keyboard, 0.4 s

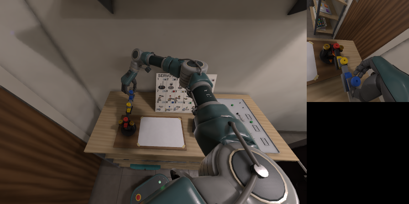R -148 473 488, 0 100 0, -77 0 -64, 30, tips 15 25 124, 24 69 125, 7 69 126, -10 40 66, -21 39 59. Base. Head -29 50. Camera 686, 0 77 64, 100 0 0

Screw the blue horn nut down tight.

> a1 f1 x12 thumb 0 10 0 index 0 -5 0 middle 0 -6 0
